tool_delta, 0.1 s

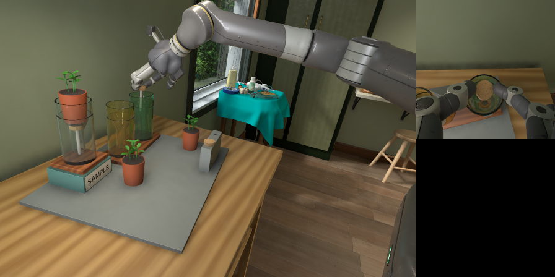R -183 208 814, -62 71 35, 49 0 87, 25, tips 0 -27 175, 30 109 168, 0 21 178, -30 109 168. Camera 413, 4 42 91, 99 -10 0

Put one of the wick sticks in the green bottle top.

R492499507500500500486t500502499i500500500m500497499r500500500
